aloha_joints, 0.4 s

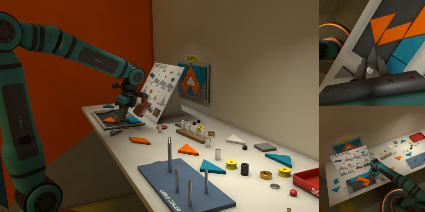R joints 0 -10 124 18 75 59, 489 69 40, -14 30 -94, 90 43 0, 29. Camera -245 -1051 389, 64 74 -22, 75 -66 -3
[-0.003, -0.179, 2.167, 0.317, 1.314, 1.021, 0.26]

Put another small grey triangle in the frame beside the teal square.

[-0.005, -0.164, 2.175, 0.312, 1.303, 0.984, 0.22]
